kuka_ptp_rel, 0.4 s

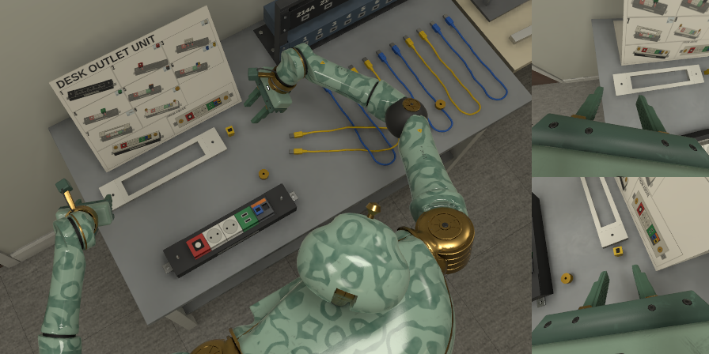R joints 79 30 -76 61 -97 75 -82, 627 -132 86, 8 59 -80, 99 -14 0, 42. L joints 58 62 -47 106 -138 78 -5, 577 325 162, 54 -19 -82, -34 -94 -1, 59. Torso joints 288. Base. Camera 34 164 1430, 29 -16 -94, -50 -86 -1

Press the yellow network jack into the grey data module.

R: PTP_REL {A1 -0.31, A2 -2.25, A3 -0.22, A4 -1.27, A5 -0.49, A6 -1.08, A7 1.12}
L: PTP_REL {A1 -0.03, A2 0.00, A3 0.02, A4 -0.09, A5 0.07, A6 -0.06, A7 -0.06}
